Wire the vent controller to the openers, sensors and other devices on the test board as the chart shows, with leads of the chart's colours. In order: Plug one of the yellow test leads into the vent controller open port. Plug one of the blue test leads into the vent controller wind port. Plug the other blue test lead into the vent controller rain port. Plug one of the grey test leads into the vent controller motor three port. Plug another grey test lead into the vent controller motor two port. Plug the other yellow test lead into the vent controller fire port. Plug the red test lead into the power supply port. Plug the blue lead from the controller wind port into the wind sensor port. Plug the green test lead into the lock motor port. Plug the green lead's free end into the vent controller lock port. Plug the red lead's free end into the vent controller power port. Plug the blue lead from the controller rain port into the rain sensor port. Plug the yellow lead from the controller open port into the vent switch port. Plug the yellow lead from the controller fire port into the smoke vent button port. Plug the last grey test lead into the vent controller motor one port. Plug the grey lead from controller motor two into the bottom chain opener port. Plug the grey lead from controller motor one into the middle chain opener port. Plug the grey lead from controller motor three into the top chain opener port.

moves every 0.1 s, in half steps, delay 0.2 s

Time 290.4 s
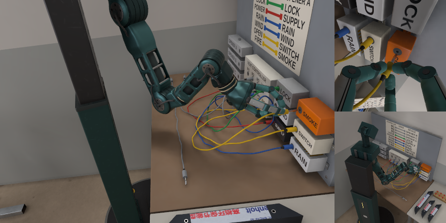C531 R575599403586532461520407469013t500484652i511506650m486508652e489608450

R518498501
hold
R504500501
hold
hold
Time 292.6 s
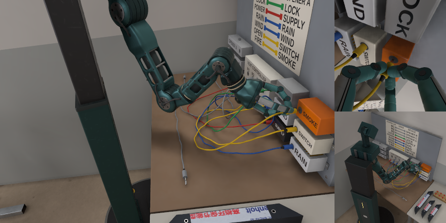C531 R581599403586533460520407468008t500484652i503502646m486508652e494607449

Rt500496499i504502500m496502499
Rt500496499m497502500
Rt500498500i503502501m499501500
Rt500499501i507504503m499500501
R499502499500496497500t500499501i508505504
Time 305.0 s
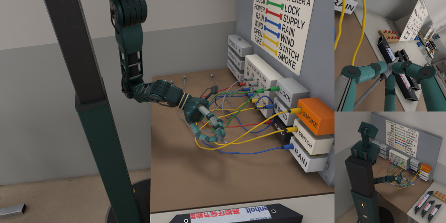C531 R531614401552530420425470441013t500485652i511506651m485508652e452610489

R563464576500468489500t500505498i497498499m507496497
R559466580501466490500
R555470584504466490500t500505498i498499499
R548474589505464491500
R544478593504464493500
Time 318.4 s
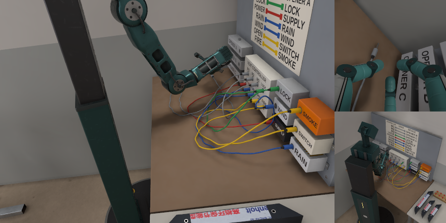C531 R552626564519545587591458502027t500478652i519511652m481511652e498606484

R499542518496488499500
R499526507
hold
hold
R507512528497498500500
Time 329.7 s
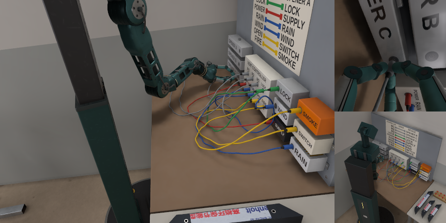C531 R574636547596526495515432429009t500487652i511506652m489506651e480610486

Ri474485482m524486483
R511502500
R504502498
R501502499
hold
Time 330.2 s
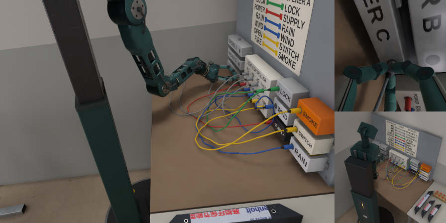C531 R576636547596526495515432429009t500487652i510506651m489506651e481610487

R504502498
hold
Rt500515492i480488487m518489488
Rt500505498i493496497m507496497
Rt500499500i501500500m499500500
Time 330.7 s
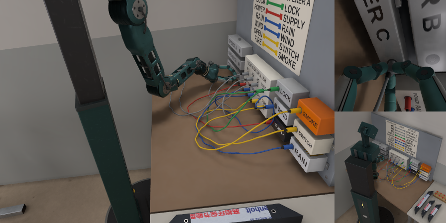C531 R576636547597526495514432428009t500487652i511506652m489506651e481610487

Rt500499500
Rt500499499i501501499m499501499
Rt500498500i501501500m498501500
Rt500494500i506503500m495503500
Rt500494500i507504500
Rt500496500i506504500
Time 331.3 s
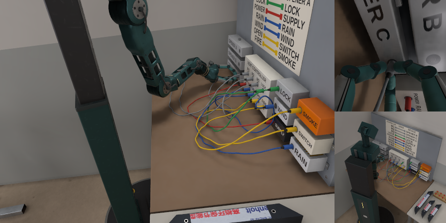C531 R576637547596526495514432428015t500483652i513508652m486508652e481610487

Ri503501501m498501501
Ri500500501
R496496502
R490492502
R479484505
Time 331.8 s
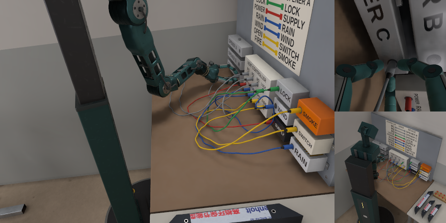C531 R576637547596526495514432428027t500478652i519511653m482511652e481610487

R472474509
R468464514504494498500
R468460519506488500500
R465472520502480504500
R461486521493474510500
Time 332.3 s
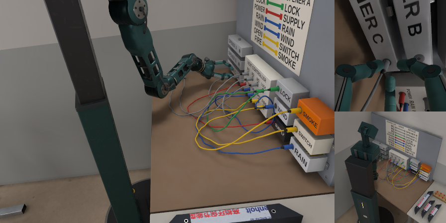C531 R570630550597526498516433428027t500478652i519511653m482511653e479611486

R458500518489470515500
R461506518489470515500
R462512517489468515500
R461514515489468515500
R461512515492468514500
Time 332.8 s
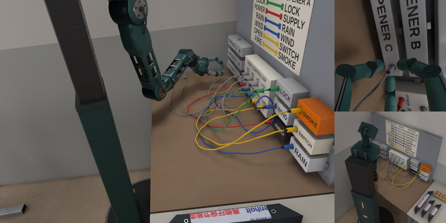C531 R560629555591536519540432439027t500478652i519511653m482511653e476612482

R460512517493466513500
R457512517495466512500
R457512514495466512500
R455510513495466512500
R452510513498464511500
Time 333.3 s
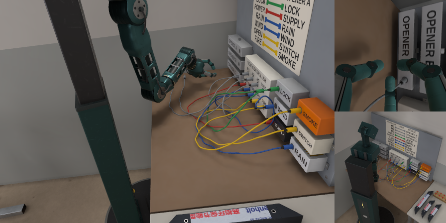C531 R548632560577548542563434459027t500478652i519511653m482511653e475612480

R450508513499464510500
R451504512500464508500
R449502510502464510500
R446502507503464511500
R446500505505466510500
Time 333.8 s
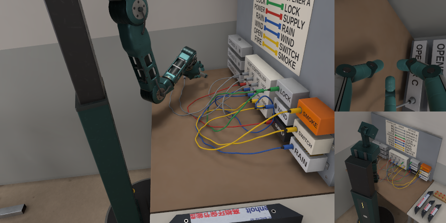C531 R535634564555554563578440484027t500478652i519511653m482511653e475613478

R448498503506466508500
R446498502506464508500
R443498499507464510500
R443496496507466510500
R443494493510466510500
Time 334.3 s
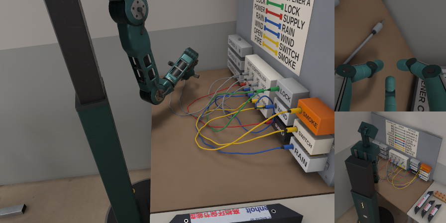C531 R520634566528555579584447507027t500478652i519511653m482511653e474613477

R443494491510466510500
R444498489509470511500
R459510489503480511500
R477522489498488511500
R490518493
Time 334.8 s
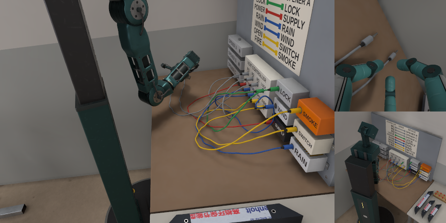C531 R504633564499549587584453527027t500478652i519511653m482511653e473613475

hold
R500502500
hold
R494502503t500501501i499499500m501500500
R461514521500504500500t500502499i495497498m504497498
R431526539501506501500t500501500i499499500m501500500
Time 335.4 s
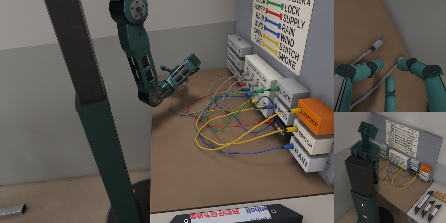C531 R502636563495550586585456531027t500478652i519511653m482511653e472613475

R442530547
R475530545
R497526533500500500500
R502524518
R502516507
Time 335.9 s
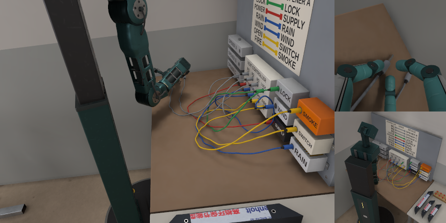C531 R492643572497550587586457528024t500479652i517510653m483510652e470613474

R499510501
hold
hold
R500504500t500502501i497498500m502499500
Rt500504500i495497500m504498500
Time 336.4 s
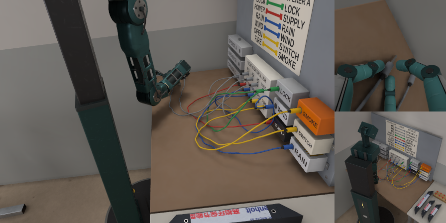C531 R492645574497549587586456528023t500480652i517510653m483510652e471613475

Rt500504500m504498500
Rt500505500i496498500m504498500
Rt500502499i497498498m502499498
Rt500504497i494497496m506496496
Rt500504497
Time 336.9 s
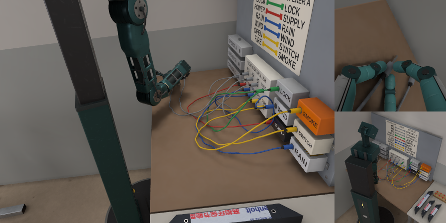C531 R492646574497550587586457528014t500484653i512507653m486508653e471613475

Rt500505498
Ri498499500m506497498
hold
R500500500
hold
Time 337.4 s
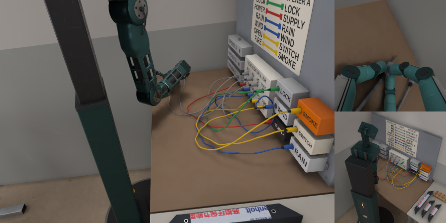C531 R492646574497550587586457528010t500484652i507504649m486508652e471613475

hold
Ri501500500
Rt500503499i502501501m504498498
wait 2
R501490499
R504480498500502500500
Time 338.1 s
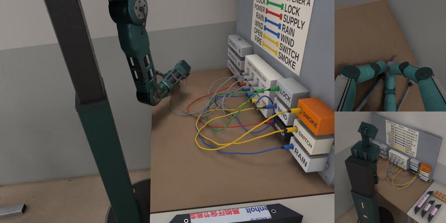C531 R492646574497550587586457528010t500484652i508504650m487508652e471613475

R513468495499512499500
R519462491497522497500
R529460486496530496500
R536462485496534496500
R542466482497536494500
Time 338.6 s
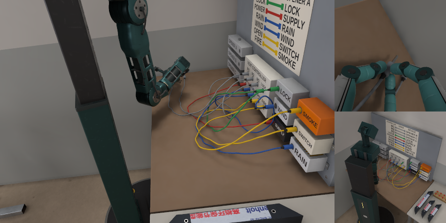C531 R495640573504551586587456522011t500484652i508505650m486508652e470613474

R546468480497536494500
R549472480496536496500
R552474480494538495500
R553476478496538493500
R554476477496536493500
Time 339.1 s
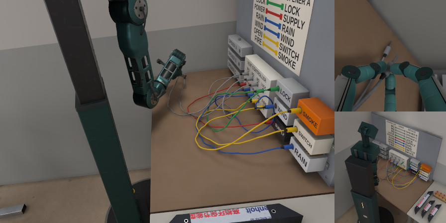C531 R506631568532553578588453496011t500484652i508505650m486508652e467613471

R556478478496536496500
R557478480496538496500
R559482478496538493500
R559482478496538493500
R560482480494536495500
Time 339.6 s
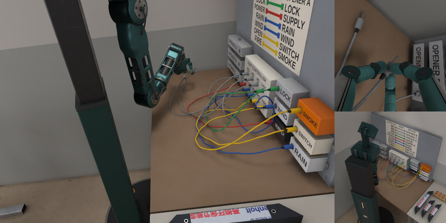C531 R522626561558555560580449469011t500484652i508505650m486508652e468613472

R560482480496536496500
R563484479494538495500
R563486479494538495500
R562486481496536493500
R562486481497536494500
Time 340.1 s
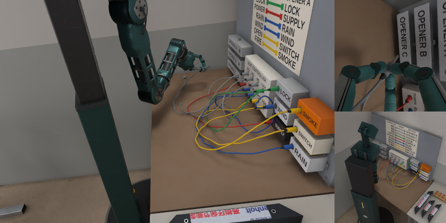C531 R538621555577553535563443448011t500484652i508505650m486508652e473613478

R563488482496536496500
R565490484494536495500
R562492487494534495500
R556492490496530496500
R545494493499518499500
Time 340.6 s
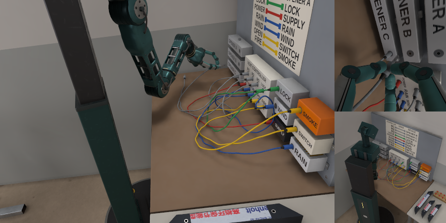C531 R555618550586550506541438433011t500484652i508505650m486508652e479610488

R532496495
R518498495
R508498500m503497499
R501500501
hold
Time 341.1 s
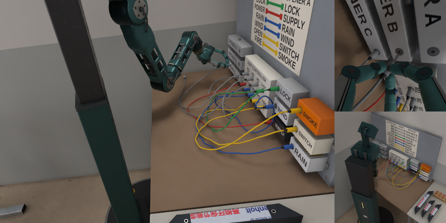C531 R566616547587549492530436429011t500484652i508505650m486508652e485608493

hold
hold
R507498501500504503500
R513498504499506507500
R517498502499504507500
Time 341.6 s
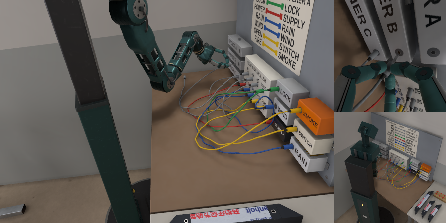C531 R566617547587549493530436429011t500484652i508505650m486508653e485608493

R518500501
R520500499
R518500501
hold
hold
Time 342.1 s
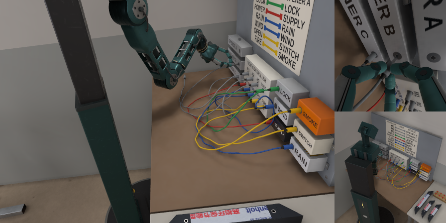C531 R570616548585552490530437429011t500484652i508505650m486508653e489606496

R500500500
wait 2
Rt500504498i499499499m506496497
R501502499t500506497i496498498m509494495
R506502500t500507497m509494495
R508502500i496498498m509494495
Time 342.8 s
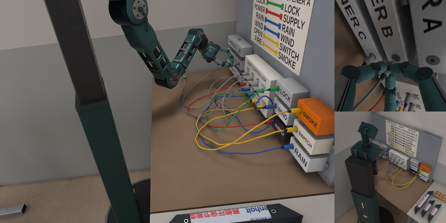C531 R572616548585552490530437429010t500484652i507504650m486508653e490605496

R513500501
R514500500t500509496i496498498m511493494
R513498501t500510496i495497497m513492493
R508500500t500512494i493496495m515491491
Rt500513494i491495494m517490490
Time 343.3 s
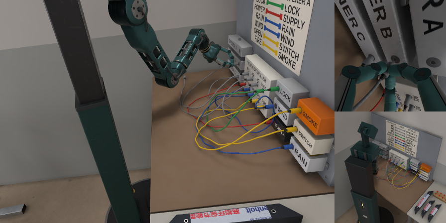C531 R573617548585552490531437429007t500485652i505503649m487508652e491605497

Rt500515493i490494493m519489489
Rt500515492m519488487
Rm518489488
Rt500507497i495497497m509494495
Rt500499500i501500500m500500501
Rt500499500i501501500m499500500
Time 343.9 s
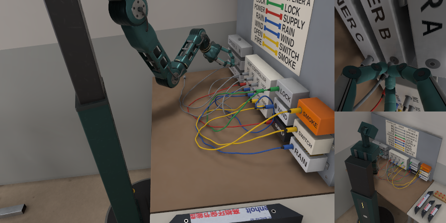C531 R574617548585552490531437429005t500486652i504502648m487507652e491605497

Rt500499500i502501501m499501500
Rt500498499i503502500m498501499
Rt500497499i504502500m497502499
Rt500494500i510506502m495503500
Ri511506504
Rt500498501i509505504m498501501
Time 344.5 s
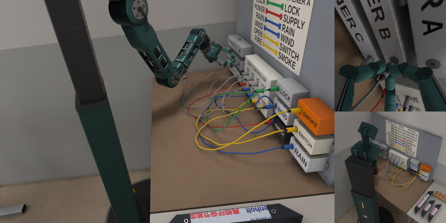C531 R574617548585552490530437429012t500482651i506504648m484509652e491605497

Ri506503502
R497502500501498493500
R496506499501496484500
R494510497501494476500
R494508497500494473500
